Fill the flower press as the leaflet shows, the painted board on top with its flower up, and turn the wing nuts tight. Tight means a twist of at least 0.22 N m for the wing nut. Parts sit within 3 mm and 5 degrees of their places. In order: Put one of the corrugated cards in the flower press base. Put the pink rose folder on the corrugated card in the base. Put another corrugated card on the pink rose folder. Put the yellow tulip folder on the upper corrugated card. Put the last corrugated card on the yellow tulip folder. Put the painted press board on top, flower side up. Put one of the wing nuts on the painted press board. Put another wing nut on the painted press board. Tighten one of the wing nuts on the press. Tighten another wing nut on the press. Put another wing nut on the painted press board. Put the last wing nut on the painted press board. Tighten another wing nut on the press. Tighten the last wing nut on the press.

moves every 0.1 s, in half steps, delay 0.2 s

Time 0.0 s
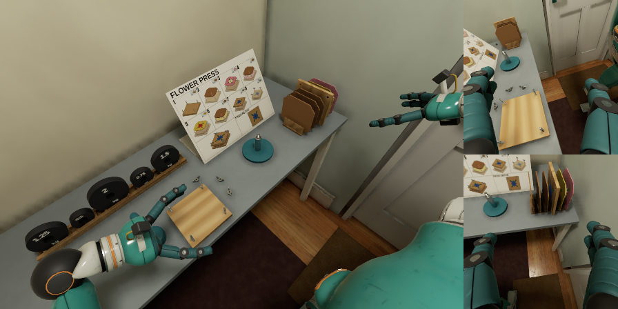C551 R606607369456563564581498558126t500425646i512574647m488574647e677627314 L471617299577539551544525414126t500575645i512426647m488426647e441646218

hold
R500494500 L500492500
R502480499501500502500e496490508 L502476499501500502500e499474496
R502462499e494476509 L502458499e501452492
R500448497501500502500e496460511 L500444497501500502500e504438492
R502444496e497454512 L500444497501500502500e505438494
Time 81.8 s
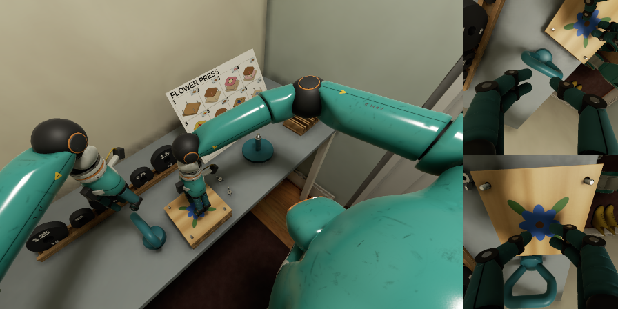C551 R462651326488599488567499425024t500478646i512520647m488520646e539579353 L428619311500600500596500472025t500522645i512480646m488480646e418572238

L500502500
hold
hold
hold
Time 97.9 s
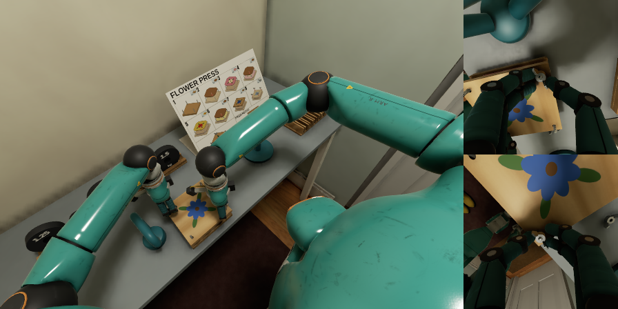C551 R483655324500600500498500600013t500484646i512514647m488515647e547581360 L441656328500600500469500595013t500516646i512485647m488486647e424594255

R502500506500616500500 L498500494500616500500
R504500505500616500500 L496500495500616500500i500503499
R504500505500616500500 L495500496500618500500
R505500504500616500500t500502500 L495500496499616498500i500503499
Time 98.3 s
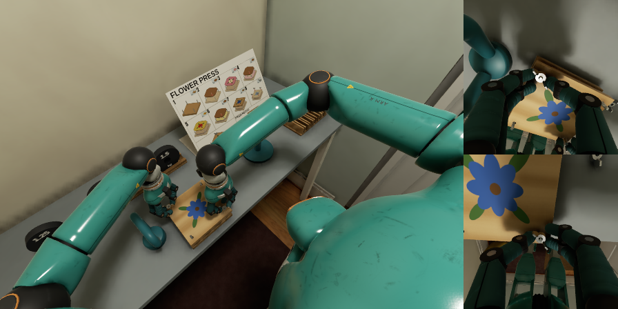C551 R483655325500600500574500567013t500484645i512514647m488514646e547581360 L441656327500600500552500585013t500516646i512485647m488486647e423592254

R507500502500618500500 L493500498497616500500
R503496500500564500500 L497494500500564500500t500498500
R498484501502470499500t500502499m500498500 L501484502501470502500i500502499
R494476499502406499500 L504478502500406500500
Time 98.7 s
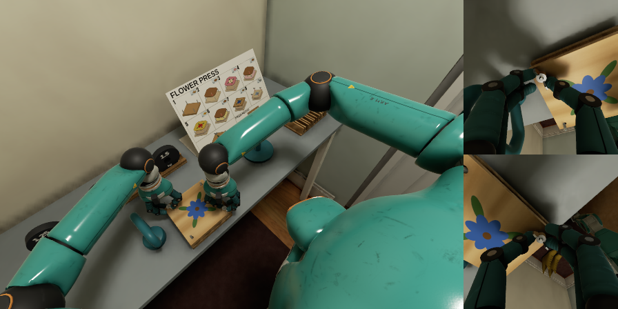C551 R484655326500600499600500491012t500484646i512514647m488514646e549582361 L440656326500600499598500520013t500516645i512486647m488486647e422590254

R495476496500382500500m500500501 L505476504500382500500
R495484496500380500500t500499500m500501500 L505484504500380500500t500501500i500499500
R495490496500382500500 L504492505500382500500
R496498495499382498500 L502498506500382500500
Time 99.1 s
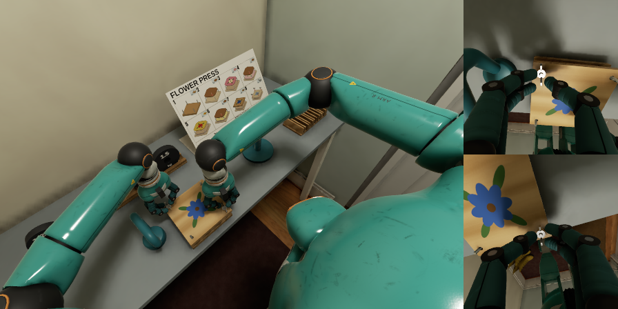C551 R483651326500600500584500555010t500486645i512514647m488513647e548579361 L441651327500600500564500576010t500514645i512487646m488486647e422589254

R498500494499380498500 L502500506501380502500
R500500493500380500500 L499500506501380502500
R501500494500380500500 L496500505500380500500
R502502493500380500500 L496500505500380500500
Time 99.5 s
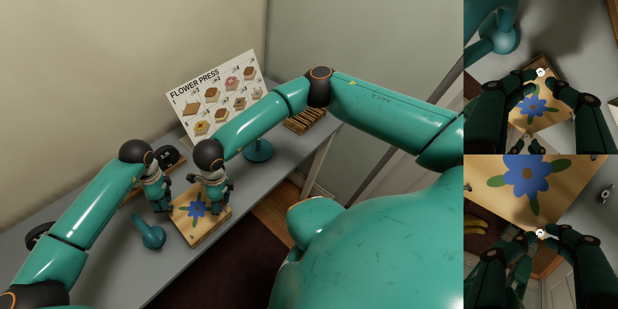C551 R483650325500600500510500599012t500485645i512514647m488514646e547578360 L441651328500600500481500598012t500515646i512486646m488486647e423591255

R504500495500380500500 L496500505500380500500
R504500495500382500500 L495500504501382502500
R505500496500380500500 L494500502501380502500
R506504498499378498500 L494506499500380500500
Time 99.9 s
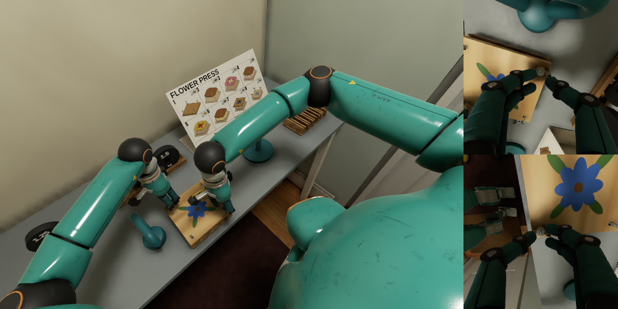C551 R483650324500600500429500571012t500485645i512514647m488514646e547578360 L440651329500600500412500548012t500515646i512486646m488486647e424593256

R506512501499380498500 L494514499500380500500
R503520500500414500500 L496520498500414500500
R502524499500472500500 L499524498500472500500
R499520498500532500500 L502520499500532500500
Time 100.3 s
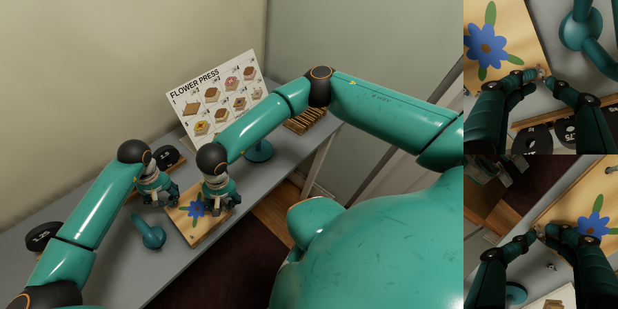C551 R484652323500600500400500492012t500485645i512514647m488514646e547578360 L439653329500600500407500464012t500515646i512486646m488486647e424596256

R496512501500582500500 L504510502500580500500
R494504502500608500500 L504502502500608500500
R494502502500614500500 L506502501500616500500
R495502504500616500500 L506502498500616500500i500501500
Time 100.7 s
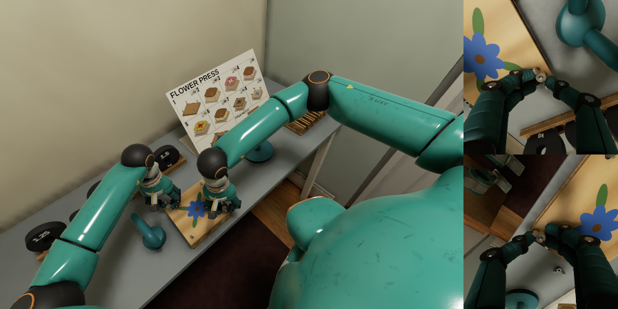C551 R484655323500600500403500525013t500484645i512514647m488514646e547581360 L440656329500600500400500496013t500516646i512485646m488486647e425597256

R496500505500616500500t500501500 L505500496500616500500
R496500505501616502500m500499500 L505500496499616498500t500499500
R498500507501618502500 L504500495499616498500i500502500
R499500506500616500500 L501500494500616500500
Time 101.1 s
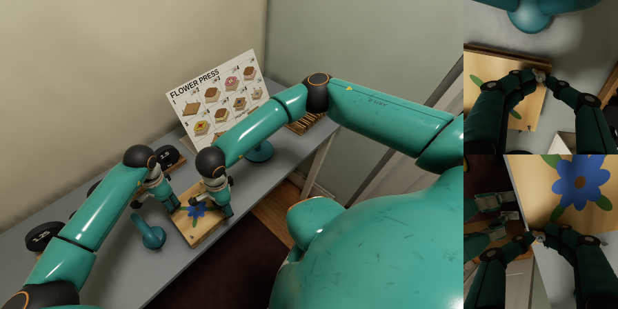C551 R483655324500600500455500590013t500484645i512514647m488515646e547582360 L441656329500600500432500574013t500516646i512485647m488486647e424595256

R500500507500616500500t500502500 L501500494500616500500
R500502507500618500500 L499502496500618500500t500498499
R502502506500618500500 L498502494500618500500i500502499
R504500505500616500500t500502500 L496500495500616500500t500498499i500503499
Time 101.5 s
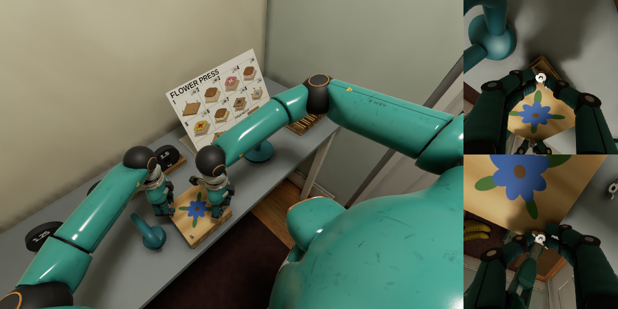C551 R483655325500600500539500592013t500484646i512514647m488515647e547583360 L441656327500600500512500599013t500516646i512485647m488486647e423592255

R505500504500616500500e504498502 L495500496499616498500
R505502504500616500500t500502499m500498500 L495500496499616498500t500498499
R504500502500616500500 L493500498500616500500
R506502501500590500500t500502499 L496500498500590500500
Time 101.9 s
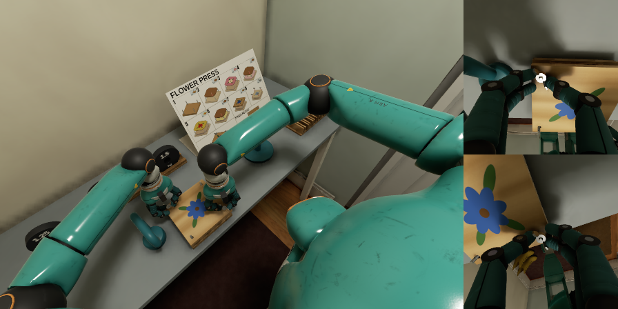C551 R484655326500600500596500530013t500484646i512514647m488515647e548584361 L441656326500600500583500555013t500516646i512486647m488486647e422590254

R503500500502546499500 L497500500500546500500
Lt500497500
hold
hold
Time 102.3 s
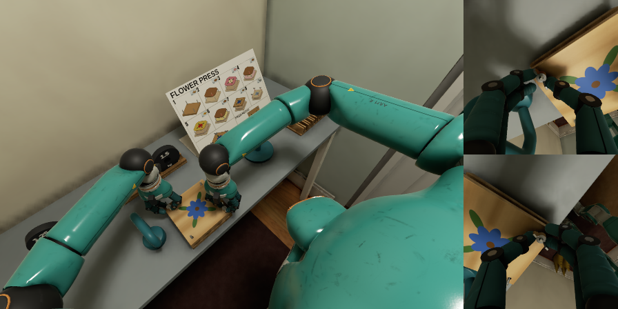C551 R484656326500600500597500478012t500485646i512514647m488514647e549585361 L440656326500600500600500506012t500516645i512486647m488486647e422589254

R498490501500454500500m500498499 L503490500500456500500t500497499
R496480501500410500500 L504480502500410500500
R494474499500396500500m500500499 L505474504500394500500i500501500
R495478496499394498500t500499500m500501500 L505478504500394500500t500501500i500499500
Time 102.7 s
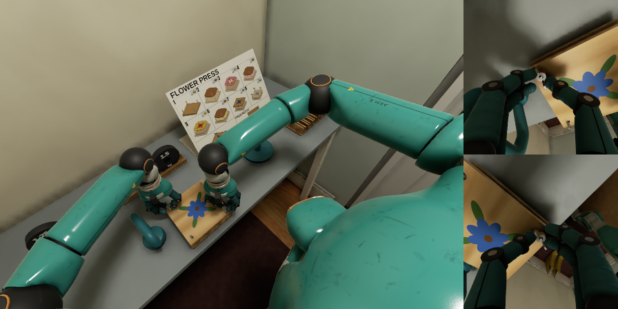C551 R484654326500600501600500501011t500486645i512514647m488513647e549584361 L440655326500600500596500528010t500514645i512487646m488486647e422589254

R495486496499392498500 L504486505500394500500t500502500
R495496496498392501500 L504496505500394500500
R496500495498392501500 L504500505500392500500i500499500
R499500496500392500500 L501500504500392500500
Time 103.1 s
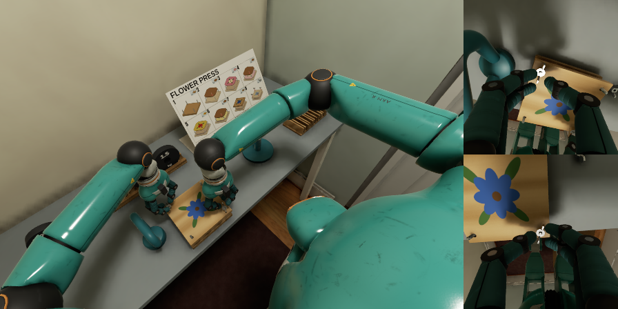C551 R483650325500600500570500572011t500485645i512514647m488513646e548580360 L441651327500600500547500588011t500514645i512487646m488486647e422588254

R499500496500392500500 L499500506500392500500
R499500496500394500500 L498500507500394500500
R501500494500394500500 L496500505501394502500
R502500493500390500500 L497502502500392503500
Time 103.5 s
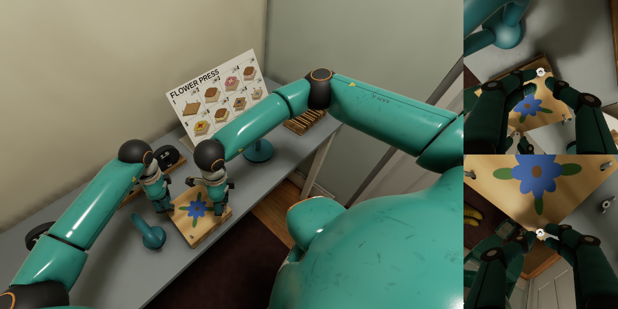C551 R483650325500600500497500600012t500485645i512514647m488513646e547580360 L441651328501600500470500595012t500515645i512486646m488486647e423590255

R504500495500390500500 L497502502500392500500e501502504
R505500496500392500500 L495500504500392500500
R503500498500394500500 L494498502500394500500
R503502498500392500500 L496500501500392500500
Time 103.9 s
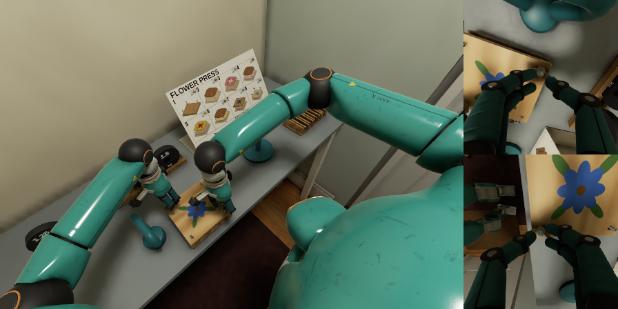C551 R483650323500600500426500567012t500485645i512514647m488513646e547579360 L440651329500600500410500545012t500515645i512486646m488486647e423592256

R504510499500392500500 L494510499500392500500
R506518501500402500500 L496518498501402502500
R503522500 L497522500
R500522500500504500500 L500524500500504500500
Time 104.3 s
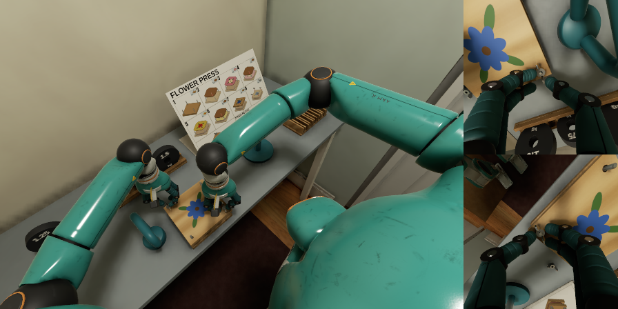C551 R484652323500600500400500494012t500485645i512514647m488513646e547579360 L439652329500600500405500468012t500515645i512486646m488486647e424594256

R497516500500560500500 L503516500500560500500
R496508501500598500500 L506506501500598500500
R496502501500612500500 L506500501500612500500
R494500502500616500500 L506500501499616498500
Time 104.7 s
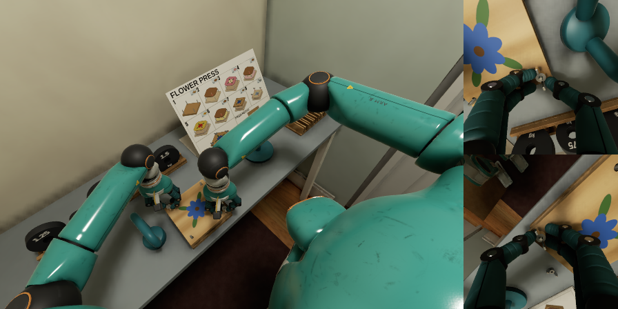C551 R484656323500600500401500510012t500485645i512514647m488514646e547581360 L439656329500600500402500483012t500515645i512486646m488486647e424596256

R495500504500616500500 L506500498499618498500i500501500
R496500505500616500500 L505500496500616500500
R496500505500616500500t500501500 L504500495500614500500
R496500505500616500500 L504500495500616500500t500499501i500502500
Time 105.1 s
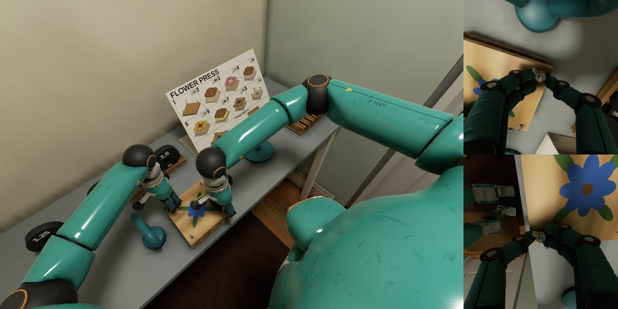C551 R483656324500600500442500582013t500484646i512514647m488515647e547583360 L441656329500600500423500563013t500516645i512485647m488486647e424594256

R499500506500616500500 L501502494500616500500
R500500507501618502500t500502500m500499500 L501502494500618500500
R502500506501618502500 L498502494497618500500
R502500506500616500500t500502499 L496500495497616500500t500499499
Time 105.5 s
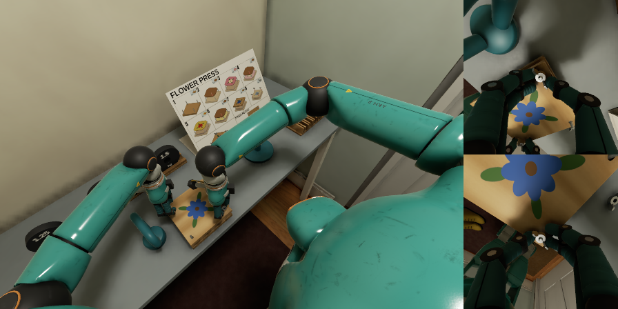C551 R483656325500600500525500597013t500484646i512514647m488515647e547584360 L441656328500600500497500600013t500516646i512485647m488486647e423591255

R504502505500614500500t500502499m500498500 L496500495500614500500t500498499i500502499
R504502505500616500500 L495500496500616500500i500503499
R505500504500618500500t500502499 L495500496500618500500t500498499
R504498502500602500500m500498499 L494498499499602498500
